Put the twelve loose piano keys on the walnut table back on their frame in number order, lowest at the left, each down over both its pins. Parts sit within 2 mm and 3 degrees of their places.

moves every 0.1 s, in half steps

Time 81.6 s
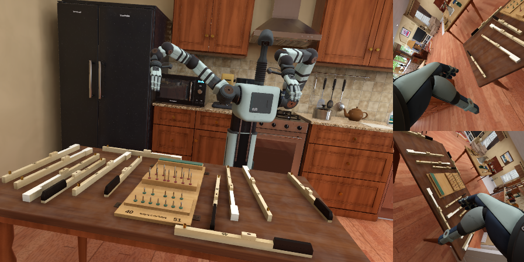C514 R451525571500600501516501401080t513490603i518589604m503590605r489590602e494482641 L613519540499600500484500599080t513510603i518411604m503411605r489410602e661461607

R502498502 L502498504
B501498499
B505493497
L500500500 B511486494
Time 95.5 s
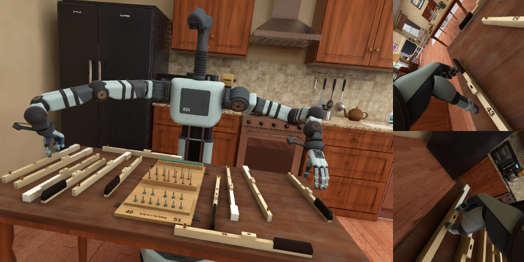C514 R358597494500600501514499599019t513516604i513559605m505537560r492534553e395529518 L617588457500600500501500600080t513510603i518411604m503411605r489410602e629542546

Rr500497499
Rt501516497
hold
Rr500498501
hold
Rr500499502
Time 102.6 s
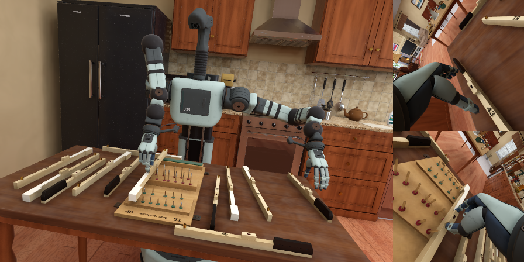C514 R467587452502600504487504401019t513516604i513559605m505537558r492530554e453478510 L618588457500600500501500600080t513510603i518411604m503411605r489410602e629541546

R498508504
hold
hold
R498500502t501513498i502488497r500499501
R498502502t500504499i500496499
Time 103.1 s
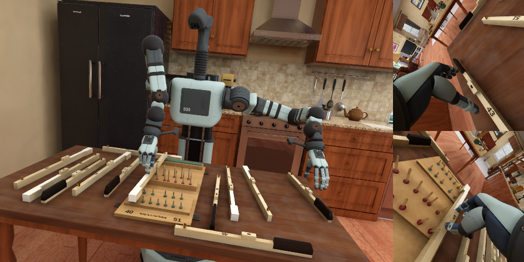C514 R467588452501600501487501401019t513516604i513559605m505537558r492529555e453479509 L618588457500600500501500600080t513510603i518411604m503411605r489410602e629541546

R498500502t500499500i500501500r500500499
R498496502r500501499
R498482502i500501500
R496464502t500499500i500501500
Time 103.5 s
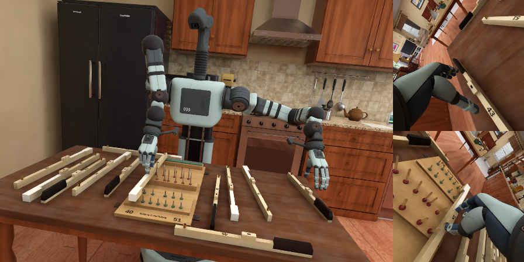C514 R466587452501600501487501401022t513513605i513560605m505537558r492530554e453478510 L618588457500600500501500600080t513510603i518411604m503411605r489410602e629541546

R488450503t500497500i500503500
R478450502t500494500i500507500m500500502r500502501
R452468501t500492500i500510500m500500503r500503501
R426488502t500491500i500512500m500500503
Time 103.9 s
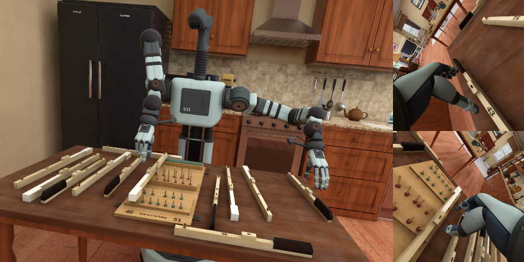C514 R461577452501600501487501401030t513509605i513567605m505537560r492532555e448472516 L618588457500600500501500600080t513510603i518411604m503411605r489410602e629541546

R400498501498502500500t500492500i500510500m500500502
R379500499t500495500r500501500
R373500502t500498500i500503500m500500501
R373498502
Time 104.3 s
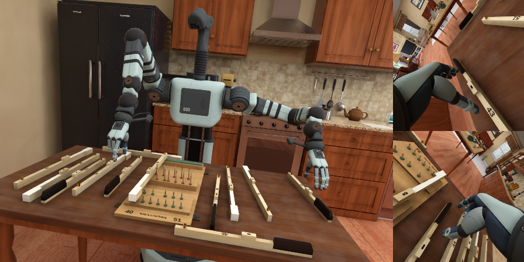C514 R436577451501600500486501401043t513501605i513577605m505537562r492533555e431473519 L617588457500600500501500600080t513510603i518411604m503411605r489410602e629541546

R375498501500502502500
R377500501
R392508502
R414518501
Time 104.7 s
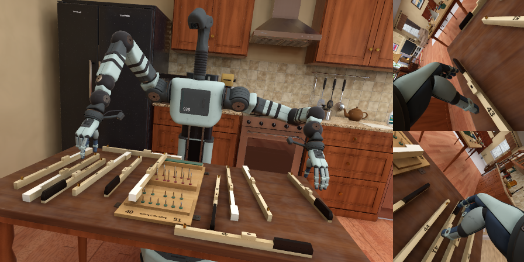C514 R411578451500600501485501401043t513501605i513577605m505537562r492533555e417477523 L618588457500600500501500600080t513510603i518411604m503411605r489410602e629541546

R442540500
R468558501
R486554501498502500500
R496538502
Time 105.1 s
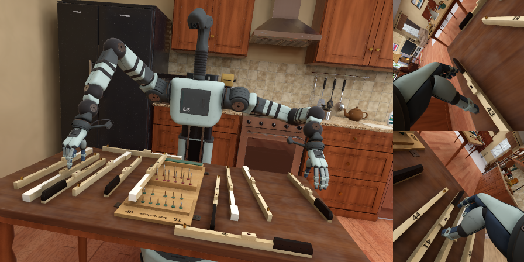C514 R402587451500600501485501401043t513501605i513577605m505537562r492533555e411485520 L617588457500600500501500600080t513510603i518411604m503411605r489410602e629541546

R500518502
hold
hold
hold
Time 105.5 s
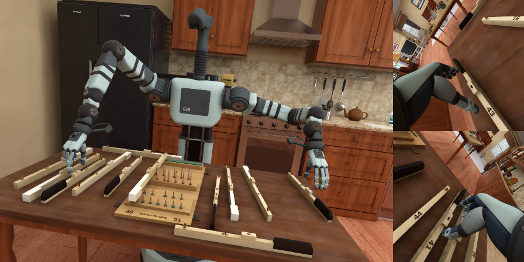C514 R402591451500600500485500401043t513501605i513577605m505537562r492533555e411486518 L618588457500600500501500600080t513510603i518411604m503411605r489410602e629542546

hold
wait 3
R498506502t500503500i500496500
R496514502500500502500t500506500i500492500
R496520502t500509500i500490500
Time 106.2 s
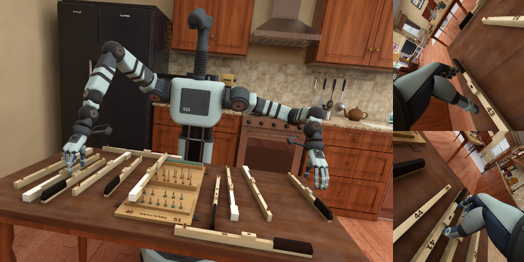C514 R402593451499600500485500401036t513505605i513572605m505537562r492533555e411487518 L618588457500600500501500600080t513510603i518411604m503411605r489410602e629541546

R498522502t500510500i500489500
R498518502t500509500i500495500
R498512502t500508500i500495500
Rt500498500i500498500
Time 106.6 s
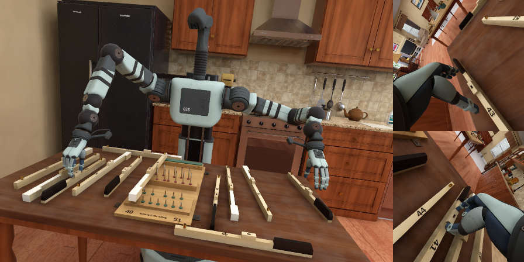C514 R402597451499600500485500401022t512515605i513564605m505537562r492533555e410490516 L618588457500600500501500600080t513510603i518411604m503411605r489410602e629541546

Rt501504499i501491499m500500499
Rt500501500i500498500m501500500
Rt500501500m500500501
R500500502t500507499i500495499m500500499
Rt501514497i501487497m500500497r500500498
Rt501517496i502484496
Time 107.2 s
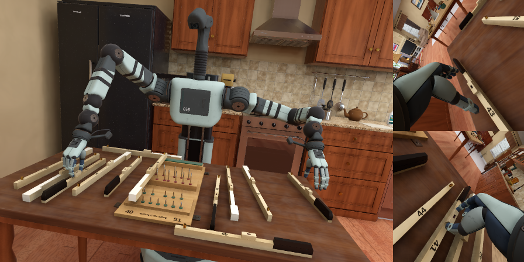C514 R402597451499600500485500401020t513516604i513560605m505537561r492533555e410490516 L618588457500600500501500600080t513510603i518411604m503411605r489410602e629541546

Rm500500497r500500497
Rt501517497i502483496m500500497
Rr500500498
Rm500500497r500500498
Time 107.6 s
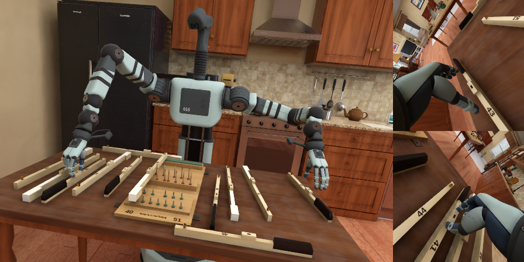C514 R402597451499600500485500401019t512517605i512560605m505537557r492533551e410491516 L618588457500600500501500600080t513510603i518411604m503411605r489410602e629541546

Rt501516496i502484496r500500498
Rt501512497i502488497m500500498r500500498
Rt501509498i501491498m500500498r500500498
Rr500499502
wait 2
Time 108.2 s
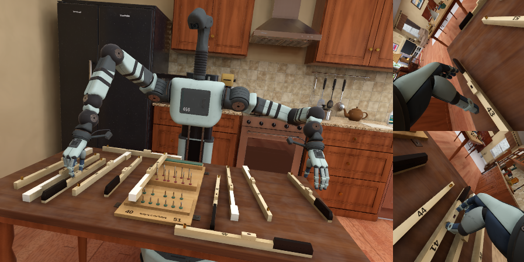C514 R402597451499600500485500401019t513516604i512560605m505537554r492532552e410490516 L618588457500600500501500600080t513510603i518411604m503411605r489410602e629541546

Rr500499501
Rr500498501
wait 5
R500484502
R500462502
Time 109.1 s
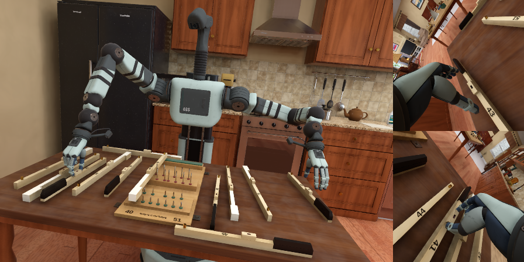C514 R402594451499600500485500401019t513516604i512560605m505537554r492531553e410490516 L617588457500600500501500600080t513510603i518411604m503411605r489410602e629542546

R500430502
R502408504
R515406504
R531422507
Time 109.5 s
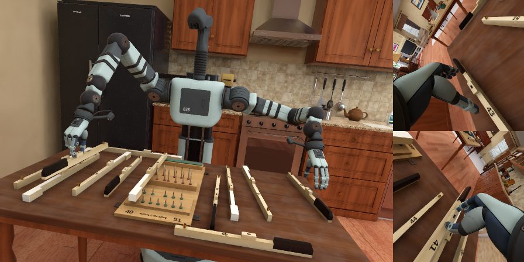C514 R403578451499600500485500401019t513516604i512560605m505537554r492531553e414478524 L618588457500600500501500600080t513510603i518411604m503411605r489410602e629542546

R551450509502498500500
R572478512e533474507
R596492516
R613496518
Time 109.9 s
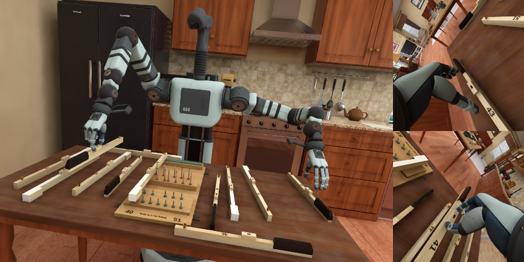C514 R422571454499600501485500401019t513516604i512560605m505537554r492531553e422471526 L617588457500600500501500600080t513510603i518411604m503411605r489410602e629541546

R621498521502500500500
R625498523
R625498521502498500500
R621500521
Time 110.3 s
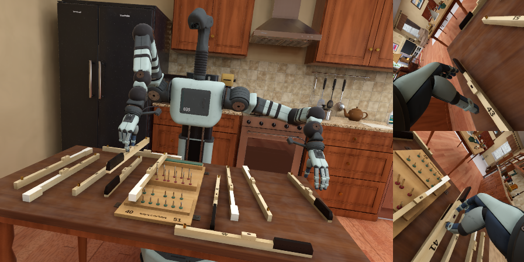C514 R447571458499600502486502401019t513516604i512560605m505537554r492531553e440466524 L618588457500600500501500600080t513510603i518411604m503411605r489410602e629541546

R609502521502500500500
R592504518
R570508513
R549512509
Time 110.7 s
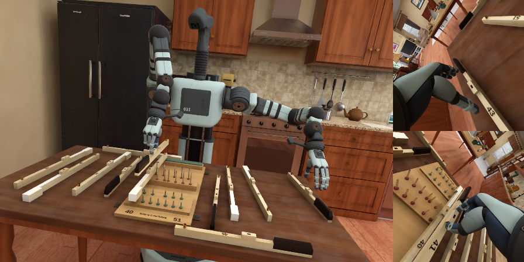C514 R469573462499600503486502401019t513516604i512560605m505537554r492531553e456466523 L618588457500600500501500600080t513510603i518411604m503411605r489410602e629541546

R527512505
R510508503
R502504504
hold
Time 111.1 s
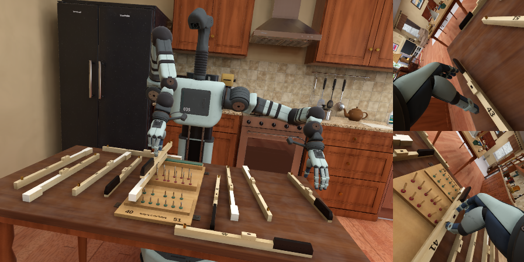C514 R472575462499600503486502401019t513516604i512560605m505537554r492531553e460467522 L618588457500600500501500600080t513510603i518411604m503411605r489410602e629541546

hold
hold
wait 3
R496502500502498498500
R496504500504496496500
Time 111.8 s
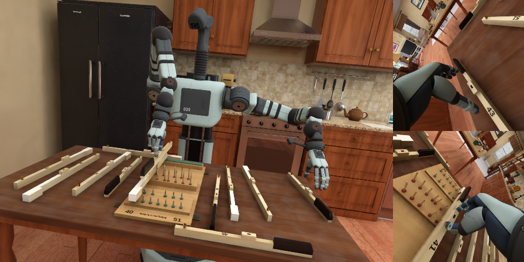C514 R472575462499600503486503401019t513516604i512560605m505537554r492531553e459467521 L618588457500600500501500600080t513510603i518411604m503411605r489410602e629541546

R494504501502496496500
R496504500
R498508502502498500500
R498514502
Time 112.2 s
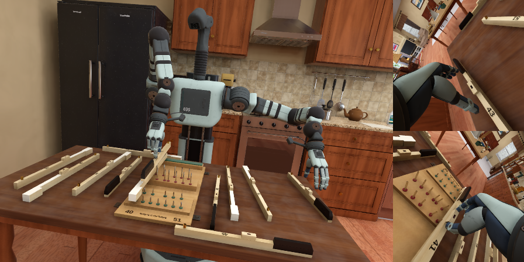C514 R471576462501600504489504401019t513516604i512560605m505537554r492531553e457468520 L617588457500600500501500600080t513510603i518411604m503411605r489410602e629541546

R498518502
R498516502
R498510502
hold
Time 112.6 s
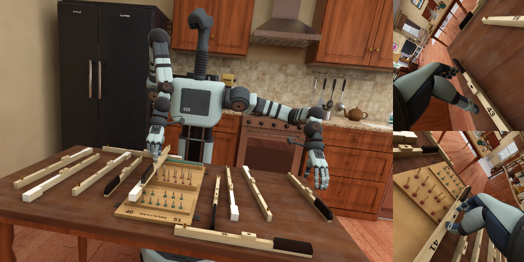C514 R471580462501600505489505401019t513516604i512560605m505537554r492531553e458470517 L618588457500600500501500600080t513510603i518411604m503411605r489410602e629541546

hold
hold
hold
R498506500
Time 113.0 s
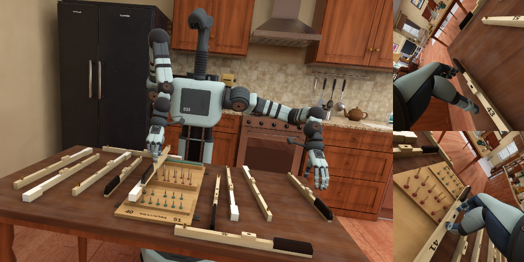C514 R471580462501600505489505401019t513516604i512560605m505537554r492531553e458470517 L618588457500600500501500600080t513510603i518411604m503411605r489410602e629541546

R498514500502500500500
R498516502
R498514502502502500500
R498514502500502500500
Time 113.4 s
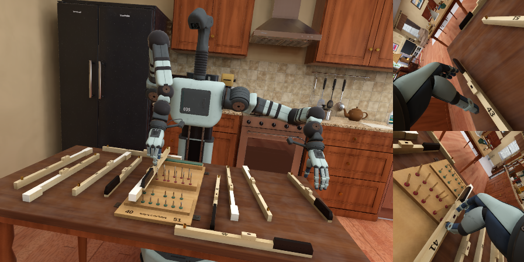C514 R471583461501600506489506401019t513516604i512560605m505537554r492531553e458473515 L618588457500600500501500600080t513510603i518411604m503411605r489410602e629541546

R498514504
R498514504496500500500
R498510504494500501500
R498506504
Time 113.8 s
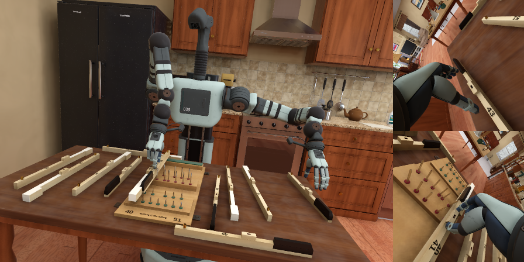C514 R471587462501600504488504401019t513516604i512560605m505537554r492531553e459475513 L618588457500600500501500600080t513510603i518411604m503411605r489410602e629541546

hold
hold
hold
R498500502t500505499i500495499r500499501
Rt499500500i500499500r500501500
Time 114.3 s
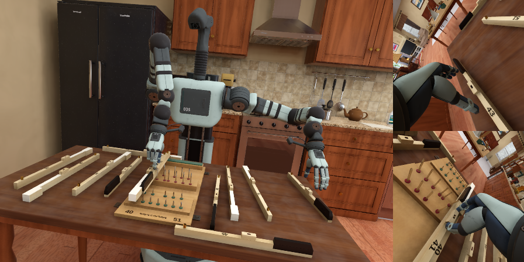C514 R471587462501600503488503401020t513516604i512560605m505537554r492530553e460475513 L618588457500600500501500600080t513510603i518411604m503411605r489410602e629541546

Rt500499500i500501500r500501500
R498494502r500500499
R498478502t500499500i500501500
R496462502i500501500
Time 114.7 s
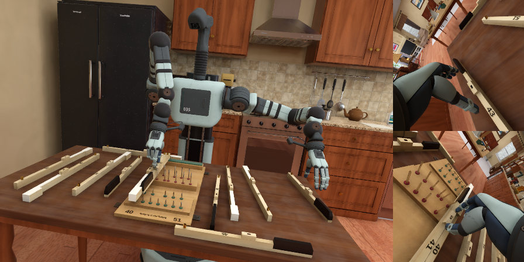C514 R471584462501600503488503401022t513514604i512562605m505537554r492530552e459474514 L618588457500600500501500600080t513510603i518411604m503411605r489410602e629541546

R487454507t500496500i500506500m500500502r500501501
R471456511t500493500i500509500m500500505r500502502
R443472516t500490500i500511500m500499506r500503503
R416492521498502500500t500490500i501510500m500500505
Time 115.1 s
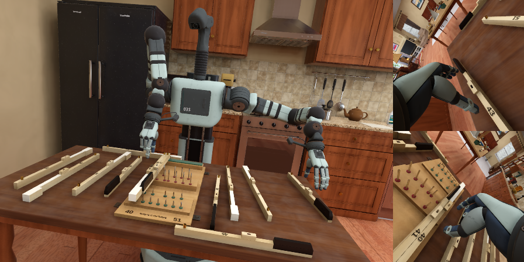C514 R462577464501600503488503401035t513506604i512572605m505536559r492533555e453468520 L618588457500600500501500600080t513510603i518411604m503411605r489410602e629541546

R392500526i501507500m500500504
R377500531
R371500534500502500500
R371500534498502500500
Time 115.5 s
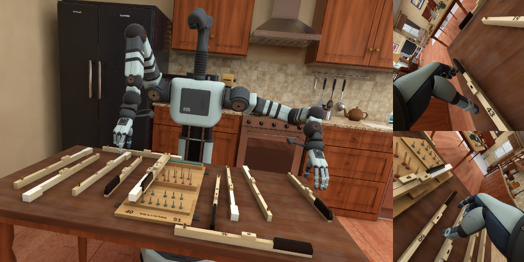C514 R435577470501600502486502401043t513501604i513577605m505536562r492533555e431467526 L617588457500600500501500600080t513510603i518411604m503411605r489410602e629541546

R373500534498502500500
R373500534
R371500532498502500500
R371500532
